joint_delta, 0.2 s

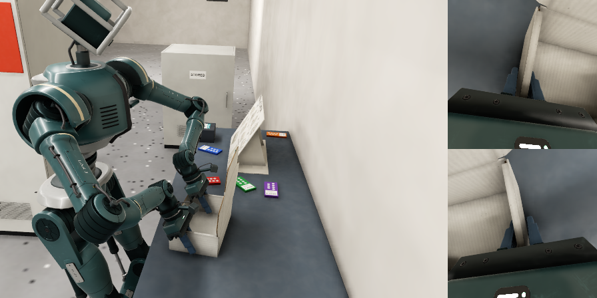R joints 58 37 -103 115 -158 75 -84, 394 -114 23, 48 0 -87, -1 -100 0, 20. L joints 59 37 -105 115 -158 72 -85, 395 112 23, 48 -3 -88, -3 -100 2, 20. Torso joints 445. Base. Camera 627 -982 753, -15 90 -40, 98 18 4

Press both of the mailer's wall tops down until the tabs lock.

R498501494507472516513500 L496501494507469514514500 T498
